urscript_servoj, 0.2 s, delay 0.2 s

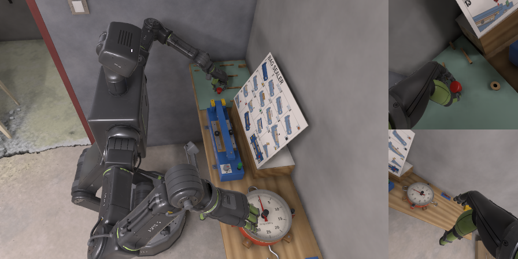R joints -9 99 62 93 97 -105 11, 342 -477 428, 0 0 -100, 100 0 0, 96, tips 15 -12 123, 21 106 124, 4 106 125, -13 107 122, -28 104 102. L joints 70 82 -88 114 49 -48 54, 455 383 29, 0 0 -100, -100 -9 0, 16, tips 15 -24 124, 15 -69 125, 7 -43 74, -10 -40 66, -21 -39 60. Torso joints 423. Base. Camera 233 -730 1095, 5 62 -79, 100 -5 3
servoj([-0.1605, 1.7346, 1.0841, 1.6215, 1.7014, -1.8331, 0.1996]) # right
rq_move(0) # right
set_thumb([0.015, -0.012, 0.123]) # right
set_index([0.021, 0.106, 0.124]) # right
set_middle([0.004, 0.106, 0.125]) # right
set_ring([-0.013, 0.107, 0.122]) # right
set_little([-0.028, 0.104, 0.102]) # right
servoj([1.2248, 1.4227, -1.5417, 1.9903, 0.8618, -0.8446, 0.9453]) # left
rq_move(211) # left
set_thumb([0.015, -0.024, 0.124]) # left
set_index([0.015, -0.069, 0.125]) # left
set_middle([0.007, -0.043, 0.074]) # left
set_ring([-0.010, -0.040, 0.066]) # left
set_little([-0.021, -0.039, 0.060]) # left
set_torso([0.423])
set_base([0.000, 0.000, 0.0000])

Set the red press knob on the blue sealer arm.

rq_move(255) # left
set_thumb([0.016, -0.039, 0.120]) # left
set_index([0.017, -0.055, 0.122]) # left
set_middle([0.007, -0.043, 0.071]) # left
set_ring([-0.010, -0.040, 0.063]) # left
set_little([-0.021, -0.039, 0.057]) # left
